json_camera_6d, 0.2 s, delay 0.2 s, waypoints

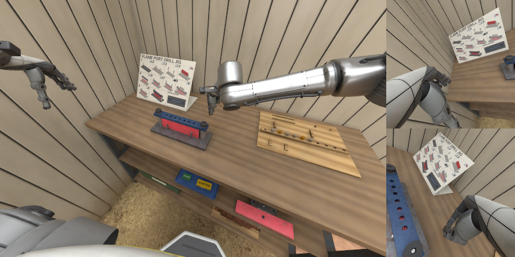R 86 -88 622, 0 72 69, -13 -68 72, 3, tips 16 37 134, 18 63 135, 7 49 68, -11 47 60. L -458 -115 445, 0 72 70, 12 69 -71, 104, tips 9 10 133, 25 -112 135, 6 -113 135, -11 -113 131. Base. Camera 511, 0 -72 -69
{"right": {"position": [0.086, -0.088, 0.622], "rotation": [-0.992, 0.087, -0.091, -0.125, -0.685, 0.718], "gripper": 0.003, "thumb": [0.016, 0.037, 0.134], "index": [0.018, 0.063, 0.135], "middle": [0.007, 0.049, 0.068], "ring": [-0.011, 0.047, 0.060]}, "left": {"position": [-0.458, -0.115, 0.445], "rotation": [0.993, -0.080, 0.084, 0.116, 0.691, -0.713], "gripper": 0.104, "thumb": [0.009, 0.010, 0.133], "index": [0.025, -0.112, 0.135], "middle": [0.006, -0.113, 0.135], "ring": [-0.011, -0.113, 0.131]}, "base": [0.000, 0.000, 0.000]}

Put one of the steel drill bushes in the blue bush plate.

{"right": {"position": [0.029, -0.094, 0.618], "rotation": [-0.983, 0.124, -0.139, -0.186, -0.685, 0.705], "gripper": 0.000, "thumb": [0.018, 0.050, 0.131], "index": [0.019, 0.052, 0.132], "middle": [0.007, 0.049, 0.068], "ring": [-0.011, 0.047, 0.060]}, "left": {"position": [-0.458, -0.115, 0.445], "rotation": [0.994, -0.075, 0.077, 0.108, 0.690, -0.716], "gripper": 0.104, "thumb": [0.009, 0.010, 0.133], "index": [0.025, -0.112, 0.135], "middle": [0.006, -0.113, 0.135], "ring": [-0.011, -0.113, 0.131]}, "base": [0.000, 0.000, 0.000]}
